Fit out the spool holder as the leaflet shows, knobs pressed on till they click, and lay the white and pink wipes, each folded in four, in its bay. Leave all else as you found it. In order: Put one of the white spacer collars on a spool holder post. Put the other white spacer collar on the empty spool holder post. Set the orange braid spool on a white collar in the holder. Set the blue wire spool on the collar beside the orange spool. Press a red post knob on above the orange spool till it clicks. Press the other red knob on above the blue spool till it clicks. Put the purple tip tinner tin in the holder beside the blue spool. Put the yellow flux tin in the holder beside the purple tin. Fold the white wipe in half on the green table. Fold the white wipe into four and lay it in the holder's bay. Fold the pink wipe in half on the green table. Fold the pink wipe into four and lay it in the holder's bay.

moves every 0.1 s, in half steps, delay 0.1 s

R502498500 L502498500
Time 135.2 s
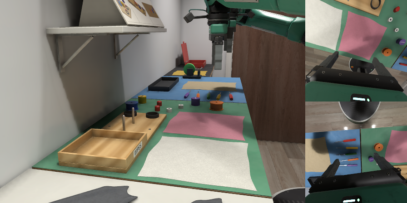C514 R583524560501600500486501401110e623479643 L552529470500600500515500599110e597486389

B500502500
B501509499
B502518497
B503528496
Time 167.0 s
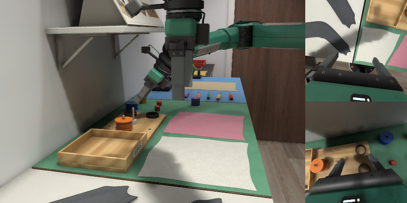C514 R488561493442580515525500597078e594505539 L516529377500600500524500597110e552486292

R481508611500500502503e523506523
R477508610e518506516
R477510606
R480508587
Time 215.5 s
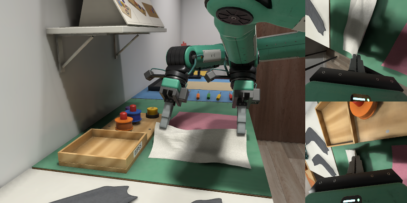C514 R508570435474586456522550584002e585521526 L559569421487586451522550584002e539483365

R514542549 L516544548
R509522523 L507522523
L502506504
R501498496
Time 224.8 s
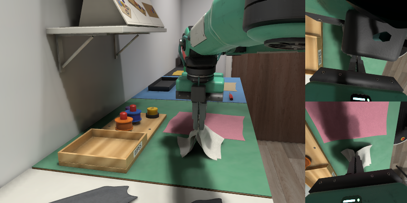C514 R534560436496599490596502473003e582511524 L530558416500599511596503474003e539491319

R461434481508498529500 L461434479507500527500
R453464476510500535500e482488472 L453464476508500533500
R448482474510500535500 L449484476510500535500
R447488476511500537500e479560464 L446488474511500537500e511504476
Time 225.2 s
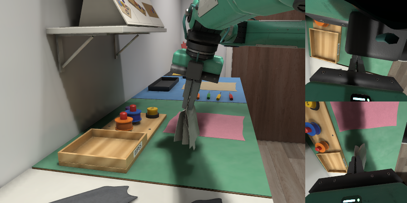C514 R525547432474597496594524475003e579502519 L521546411479596516594524474003e543484311

R449488476509500539500e479578462 L448488474511498537500e515504462
R449490476509500539500e483556464 L448488474511500537500
R449486476511500537500e486534467 L450486474509500537500
R445486477511500537500e486522465 L447484476509500537500
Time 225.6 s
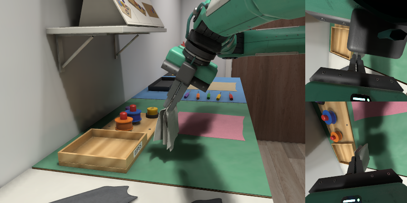C514 R513545426449586503584550478003e575512511 L509544406454586523583550477003e547484302

R433488482511500537500e489512473 L433486482511498537500
R418488490509500537500e489502473 L420488490511498537500
R402490502508500533500e491500479 L403490502508500533500
R393492515507500527500e491502477 L393490513505500528500
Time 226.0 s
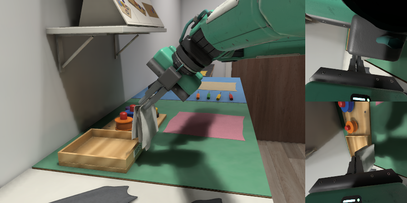C514 R497543423428569509567572482003e572515505 L493541402433569529567572483003e549488297

R390494524505500522500e494504481 L392494521505500522500
R393496529504498518500e494504481 L393496527504500518500
R393496531504498516500e491504473 L393496529504500516500
R393496533502500516500e488502465 L395496531504500514500
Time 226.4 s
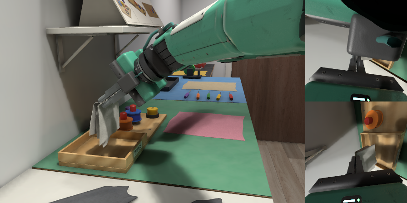C514 R473542427419557511556582486003e570515500 L469541407424557531555582485003e545492303

R393498531502500514500e489502459 L395494531504500514500
R397502531504500514500e485504447 L399500529504500514500
R419524526503500512500 L418520524503500512500
R452546518 L452544516
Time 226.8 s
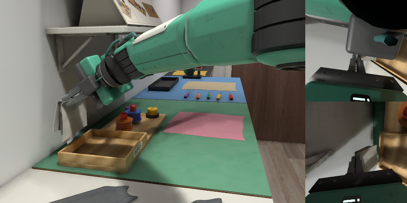C514 R450543433414549512548587488003e567515491 L446542412419549532547587487003e539496315

R504550503498500498500 L506548501500498498500
R553544491497500490500 L553542489499498490500
R583536484494500483500e510514535 L580534480496500482500
R586532479493500477500 L586532479493500477500e510484471
